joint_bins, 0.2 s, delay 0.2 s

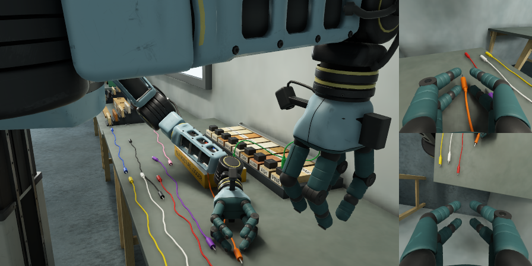R joints 85 76 -81 103 95 -94 2, 441 -365 228, -4 8 -100, 91 42 0, 14, tips 19 -15 131, 19 15 131, -19 15 131, -19 -15 131. L joints 33 19 -72 71 129 -42 -13, 389 -123 30, -10 -96 -26, -99 11 0, 13, tips 19 15 131, 19 -15 131, -19 -15 131, -19 16 131. Torso joints 742. Base. Camera 265 -710 419, 9 96 -27, 100 -10 -2

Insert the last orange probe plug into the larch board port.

128 128 128 128 128 128 128 32 128 128 128 128 128 128 128 128 128 128 128 128 128 128 128 128 128 128 128 31 128 128 128 128 128 128 128 142 123 128 114 123 128 128 128 128
